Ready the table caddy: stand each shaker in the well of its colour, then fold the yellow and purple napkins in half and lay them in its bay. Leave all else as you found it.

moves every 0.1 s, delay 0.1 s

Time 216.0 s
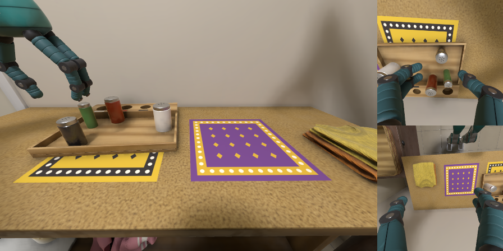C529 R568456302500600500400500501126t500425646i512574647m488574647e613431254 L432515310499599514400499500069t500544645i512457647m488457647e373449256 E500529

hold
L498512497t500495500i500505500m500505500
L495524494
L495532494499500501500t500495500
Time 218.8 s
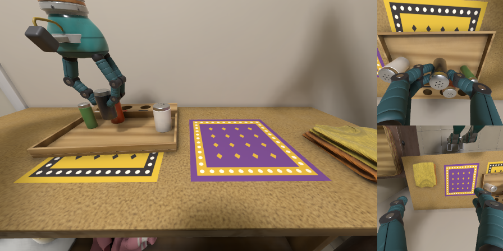C529 R568456302500600500400500501126t500425646i512574647m488574647e613431254 L448522321499599513400499500025t500522645i512480646m488479646e385455271 E500529

L519502539
L511503541
L505503542e526504515
L502503542e527504513
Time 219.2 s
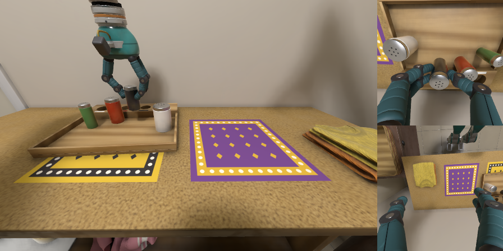C529 R568456302500600500400500501126t500425646i512574647m488574647e613431254 L455524338498599513400499500025t500522645i512480646m488479646e399458281 E500529

L501503540e528506512
L501501533
L500502523501500500500
L500500513
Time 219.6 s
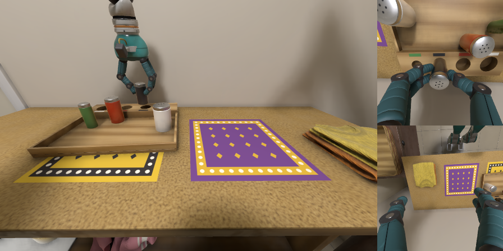C529 R568456302500600500400500501126t500425646i512574647m488574647e613431254 L456525354499599513400499500025t500522645i512480646m488479646e412461286 E500529

hold
hold
hold
hold
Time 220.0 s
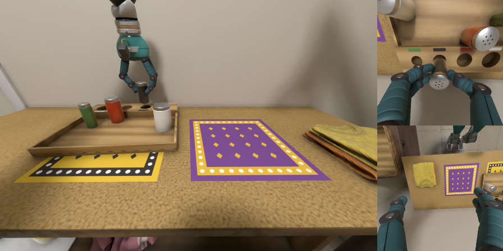C529 R568456302500600500400500501126t500425646i512574647m488574647e613431254 L456525356499599514400499500025t500522645i512480646m488479646e414461287 E500529

L500506501
L500511502500500499500
L501513501499500499500
L501512501
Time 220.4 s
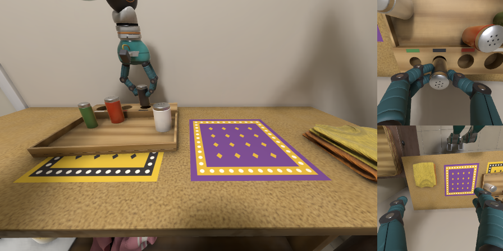C529 R568456302500600500400500501126t500425646i512574647m488574647e613431254 L456528357499599513400499500025t500522645i512480646m488479646e415463287 E500529

L501512500
L500513500
L500512500
L500510500
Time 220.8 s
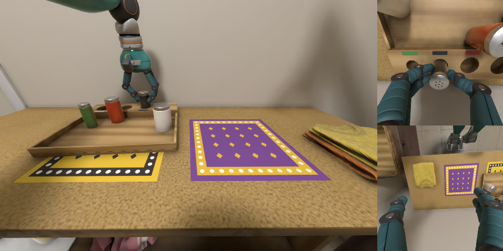C529 R568456302500600500400500501126t500425646i512574647m488574647e613431254 L456533357499599513400500500025t500522645i512480646m488479646e415466287 E500529

L500506500
hold
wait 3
L500501500t500487496i500510497m500511497
L500502500t500501500i500501500m500501500
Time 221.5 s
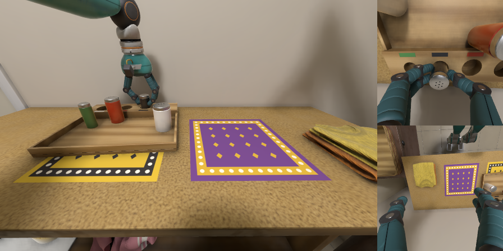C529 R568456302500600500400500501126t500425646i512574647m488574647e613431254 L456535357500599513400500500026t500522645i512480646m488478646e416467288 E500529

Lt500501500i500499500m500499500
L500499500t500502500i500497500m500497500
L499488500t500503500i500496500m500496500
L501476499t500508500i500491500m500492500
L508471489t500516500i500483500m500485500
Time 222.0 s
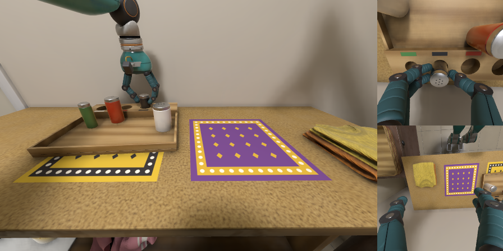C529 R568456302500600500400500501126t500425646i512574647m488574647e613431254 L456532356500599513400500500033t500526645i512476646m488475647e415467287 E500529

L516474477t500518500i500481500m500483500e491480496
L524482466500500501500t500513500i500486500
L529490459
L531495456500500500500
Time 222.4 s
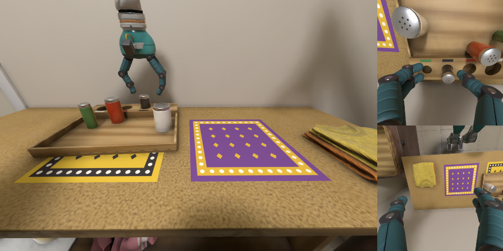C528 R568456302500600500400500501126t500425646i512574647m488574647e613431254 L464523346499599514400499500067t500543645i512458647m488459647e412459286 E500529

L530494459501500500500
L523495467m500499500
L516497477
L508499488
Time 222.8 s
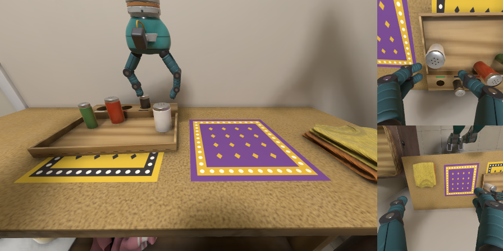C528 R568456302500600500400500501126t500425646i512574647m488574647e613431254 L475521330498599515400499500070t500544645i512457647m488457647e411457285 E500529

hold
hold
hold
hold
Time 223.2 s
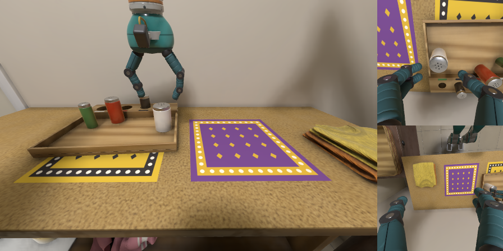C529 R568456302500600500400500501126t500425646i512574647m488574647e613431254 L477520328499599515400499500070t500544645i512457647m488457647e411457285 E500529

L501508500t500495500i500505500m500505500e501500501
L501516499
L501522499t500495500i500505500m500505500
L500523499t500495500i500505500m500505500
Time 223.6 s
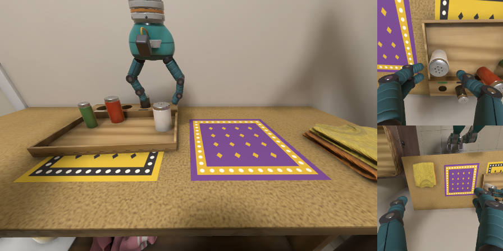C529 R568456302500600500400500501126t500425646i512574647m488574647e613431254 L477524328499599514400499499063t500540645i512460647m488461647e412457286 E500529

L500522499499500500500t500495500i500505500m500505500
L501517499t500495500i500505500m500505500
L501509500t500495500i500505500m500505500
L500503500t500495500i500505500m500505500
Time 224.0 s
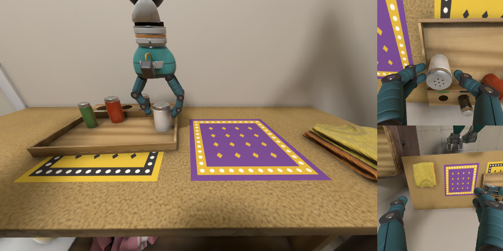C529 R568455302500600500400500501126t500425646i512574647m488574647e613431254 L477533327499599513400499500052t500535645i512466647m488466647e412462286 E500529

Lt500495500i500505500m500505500
Lt500495500i500505500m500505500
Lt500495500i500505500m500505500
Lt500499500i500505500m500501500
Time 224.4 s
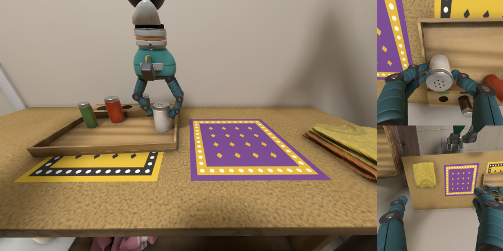C529 R568455302500600500400500501126t500425646i512574647m488574647e613431254 L477533327499599514400499500043t500530646i512471647m488470647e412462287 E500529

Lt500499500i500501500m500502500
L500498500t500489497i500507498m500509498
L500489500t500479493i500514495m500516495
L500477500t500472489i500520493m500521493
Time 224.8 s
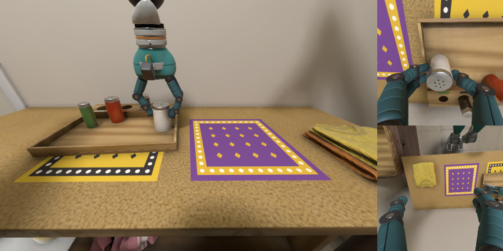C529 R568456302500600500400500501126t500425646i512574647m488574647e613431254 L477532327499599513400499499040t500529645i512473647m488471647e412462286 E500529

L500463500t500476492i500517495m500519495
L498455500t500480494i500514497m500516496e499475496
L491455504t500478493i500516496m500518495e495475494
L480461509t500475491i500518495m500521494e489480492
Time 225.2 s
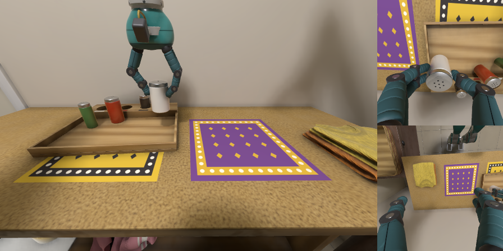C529 R568456302500600500400500501126t500425646i512574647m488574647e613431254 L476516327499599514400499500038t500528645i512473646m488471647e411455285 E500529

L467479515t500474490i500520494m500522493e482492492
L458492520e478498491
L453500522
L454499522
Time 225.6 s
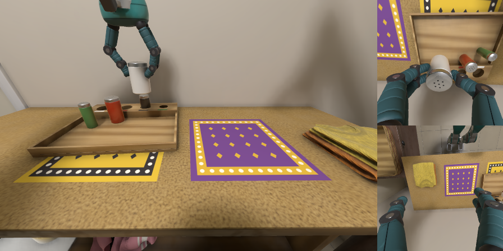C529 R568456302500600500400500501126t500425646i512574647m488574647e613431254 L461508334499599513400499499038t500528645i512473646m488471647e404450282 E500529

L454499522
L454500522
L454500521
L454500522e490501493
